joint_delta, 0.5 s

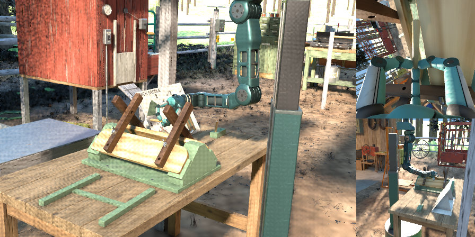R joints 36 -14 97 92 -69 114, 409 41 170, 45 70 -55, -76 -2 -65, 8, tips 0 -14 136, 12 7 136, -8 5 135. Torso joints 799. Base. Camera 88 1793 641, 14 -96 -25, -99 -15 4

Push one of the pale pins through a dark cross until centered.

R366573379683480358492t500503499i496498497m500499500 B500500500
